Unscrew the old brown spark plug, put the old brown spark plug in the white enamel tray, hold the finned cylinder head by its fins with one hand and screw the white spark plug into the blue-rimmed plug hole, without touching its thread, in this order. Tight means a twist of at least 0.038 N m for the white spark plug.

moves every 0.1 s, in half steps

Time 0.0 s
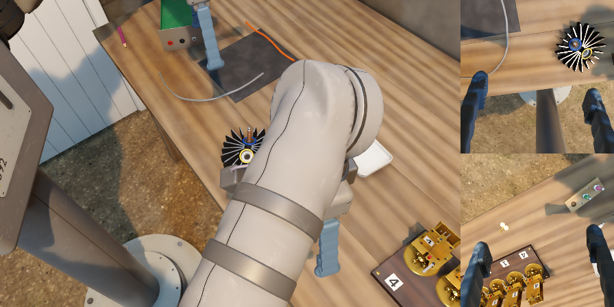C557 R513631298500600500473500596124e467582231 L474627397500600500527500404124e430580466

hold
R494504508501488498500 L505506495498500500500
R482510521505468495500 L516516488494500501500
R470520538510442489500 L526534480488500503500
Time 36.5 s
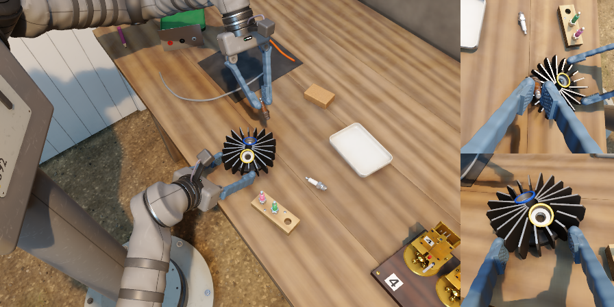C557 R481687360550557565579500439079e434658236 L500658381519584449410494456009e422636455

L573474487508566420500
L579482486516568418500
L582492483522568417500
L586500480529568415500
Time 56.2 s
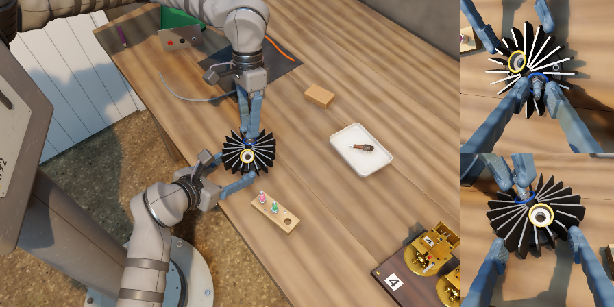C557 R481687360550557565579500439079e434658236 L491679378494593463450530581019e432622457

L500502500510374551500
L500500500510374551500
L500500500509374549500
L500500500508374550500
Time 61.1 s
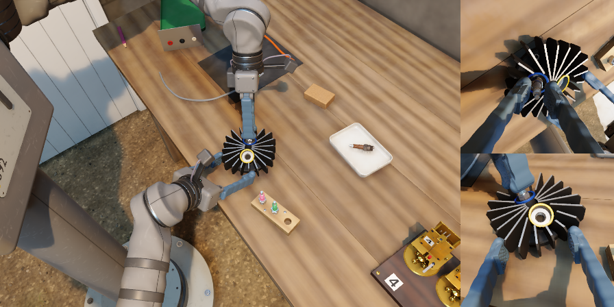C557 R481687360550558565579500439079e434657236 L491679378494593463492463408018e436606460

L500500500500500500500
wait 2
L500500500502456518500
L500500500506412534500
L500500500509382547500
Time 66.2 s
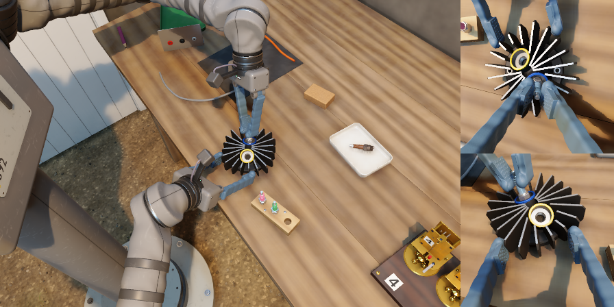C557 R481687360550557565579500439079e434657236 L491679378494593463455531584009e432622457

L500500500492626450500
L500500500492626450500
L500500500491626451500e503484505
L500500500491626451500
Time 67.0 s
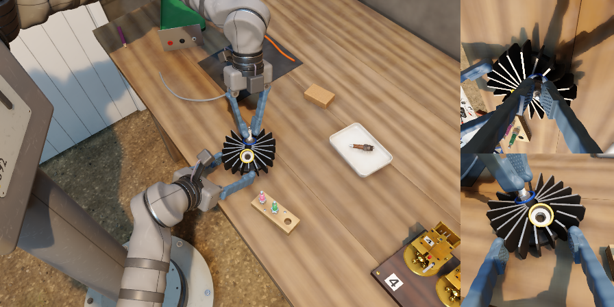C557 R481687360550557565579500439079e434657236 L491679378494593463594518529009e434614459

L500500500491626451500
L500500500491626451500
L500500500492626450500
L500500500491626451500
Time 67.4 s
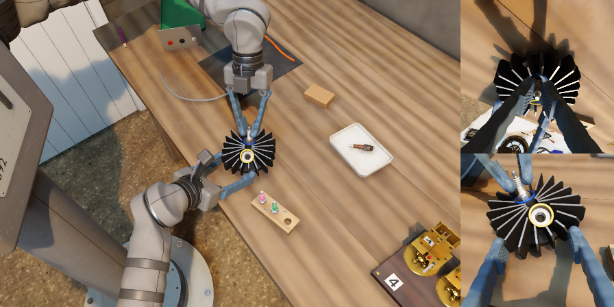C557 R481687360550557565579500439079e434657236 L491679378494593463588487454009e435611459

L500500500491626451500
L500500500491626451500
L500500500492624450500
L500500500493618452510
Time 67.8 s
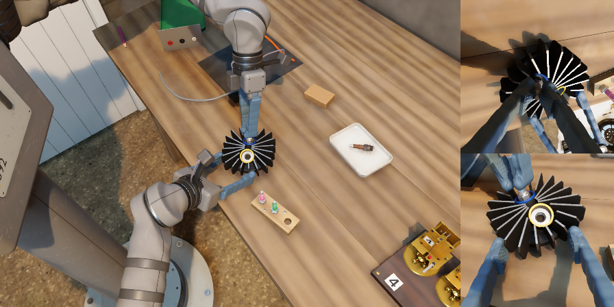C557 R481687360550557565579500439079e434657236 L491679378494593463523465409009e435608460

L500500500494586466500
L500500500498548482500
hold
L500500500500504498500
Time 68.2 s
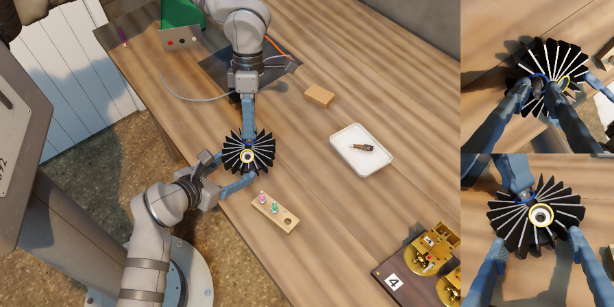C557 R481687360550557565579500439079e434657236 L491679378494593463491463408019e436606460

hold
hold
hold
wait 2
L500500500504456518500
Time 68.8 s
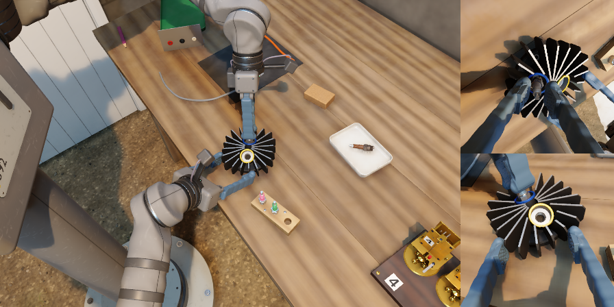C557 R481687360550557565579500439079e434657236 L491679378494593463492463408019e436607460

L500500500506412534500
L500500500509382547500
L500500500508374550500
L500500500508374550500
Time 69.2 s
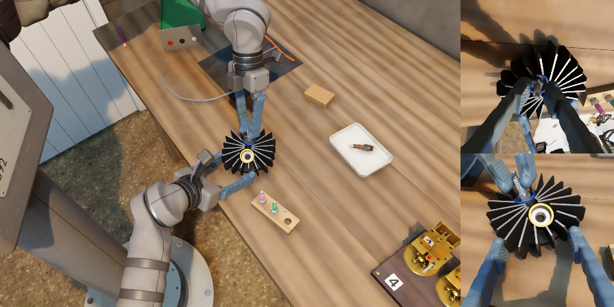C557 R481687360550557565579500439079e434657236 L491679377494593463563475427019e435609460

L500500500508374550500
L500500500509374549500
L500500500510372551500
L500500500510372551500
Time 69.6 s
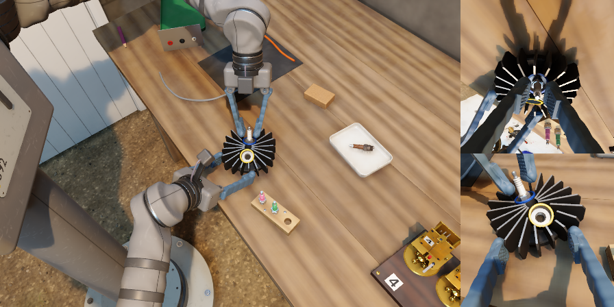C557 R481687360550557565579500439079e434657236 L491679378494593463600505495019e434611459

L500500500508374550500
L500500500508374550500
L500500500508374550500
L500500500509374549500e494528493
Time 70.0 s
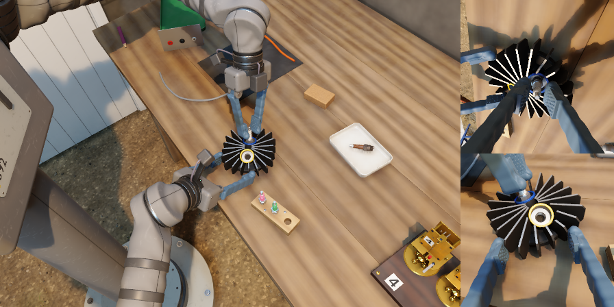C557 R481687360550557565579500439079e434657236 L491679378494593463569531566019e433615459

L500500500510374551500
L500500498509374549500
L500500500509372549500
L500502500509372549500
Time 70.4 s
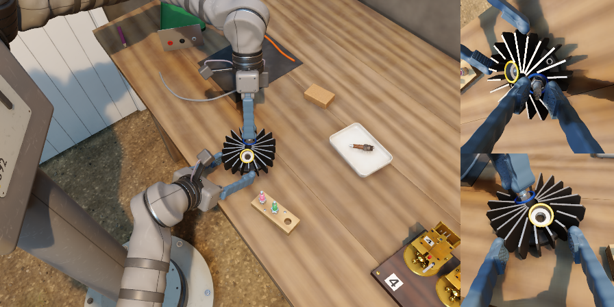C557 R481687360550557565579500439079e434657236 L491679378494593463491536593019e432620458

L500500500508374552500
L500500500508374550500
L500500500508374552500
L500500500509374549500
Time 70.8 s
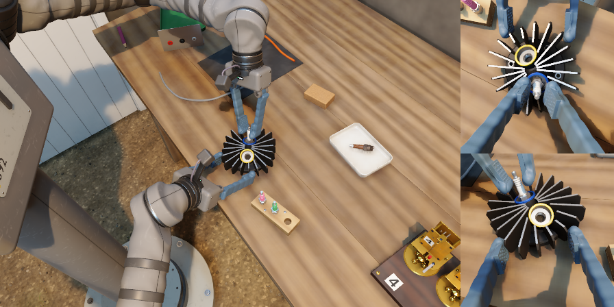C557 R481687360550557565579500439079e434657236 L490679378494593463419517556019e431624457

L500500500510374551500
L500500500510374551500
L500500500508374552500
L500502500509374549500
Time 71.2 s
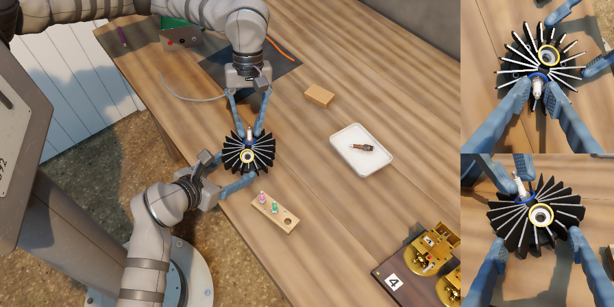C557 R481687360550557565579500439079e434657236 L491679378494593463403486482019e430629454

L500500500509374549500
L500500498509372549500e493538479
L500500498507380548500
L500500500506418534500
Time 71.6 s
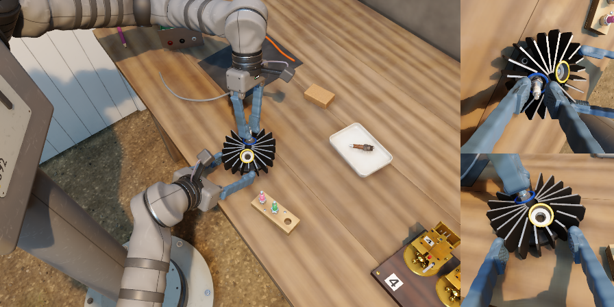C557 R481687360550557565579500439079e434657236 L491679378494593463450465421019e429635451

L500500502504460518500
L500502500501488506500
L500500500500498500500
hold
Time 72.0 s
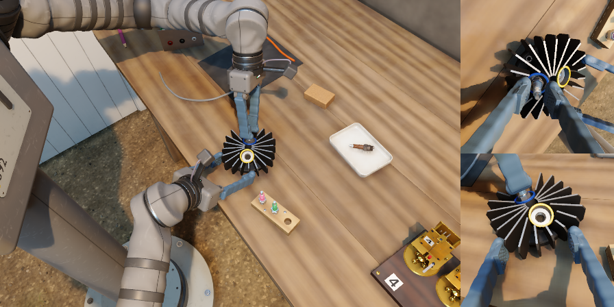C557 R481687360550557565579500439079e434657236 L490679378494593463460464416019e429637450

L500500500
L500500500500500500481
L500500500500502500500
L500500500499512496500
L500500500497548480500
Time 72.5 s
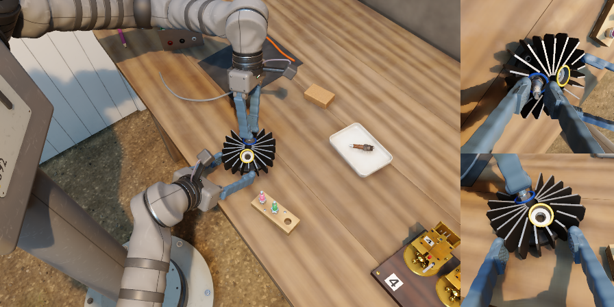C557 R481687360550557565579500439079e434657236 L491679377494593463455464418012e429636450

L500502500494586464500
L500500500491614455500
L500500500491624453500
L500500500492626450500
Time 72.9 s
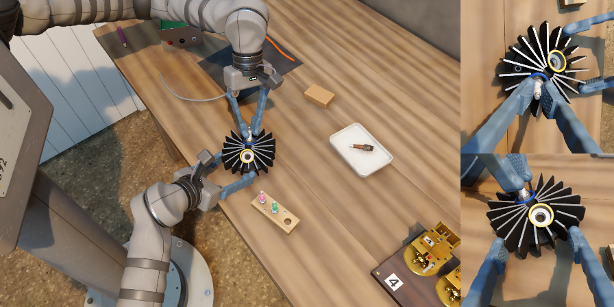C557 R481687360550558565579500439079e434657236 L491679378494593463407481469009e430631453

L500500500492624450500
L500500500492624450500
L500500500492624450500
L500500500492626450500
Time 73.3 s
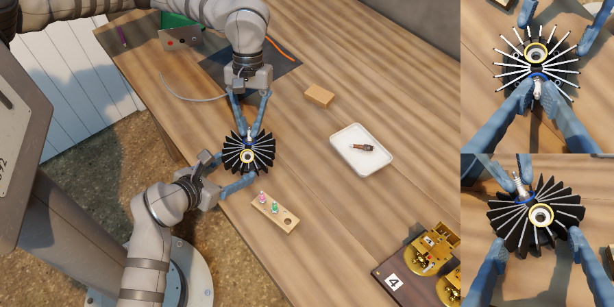C557 R481687360550558565579500439079e434657236 L491679378494593463407508536009e431626456

L500500500490626449500
L500500500491626451500
L500500500492626450500
L500500500492626450500
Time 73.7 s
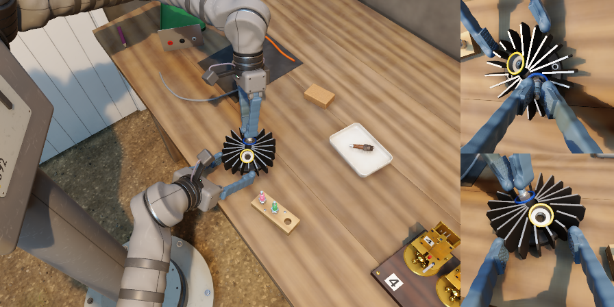C557 R481687360550558565579500439079e434657236 L491679377494593463475534591009e432621457

L498500500490626449500
L498500500491624451500
L498500500492624450500
L500500500492626450500
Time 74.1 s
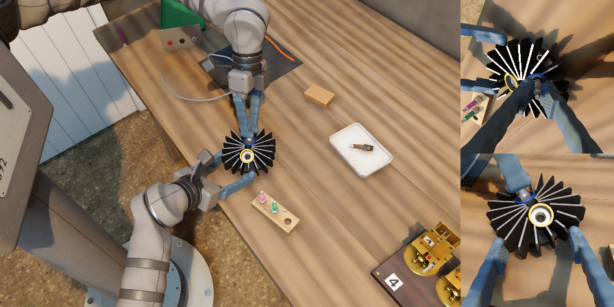C557 R481687360550557565579500439079e434657236 L491679377494593463547535581009e433616459

L500500500492626450500e502488501
L500500500491626451500e502488501
L500500500491626451500
L500500500491626451500
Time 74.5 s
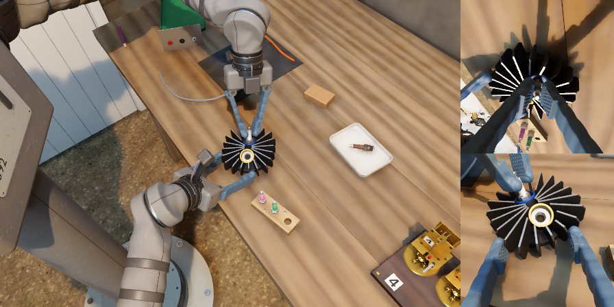C557 R481687360550558565579500439079e434657236 L491679377494593463599511510009e434614459

L500500500492626450500
L500500500492626450500
L500500500492626450500
L500500500491624451500
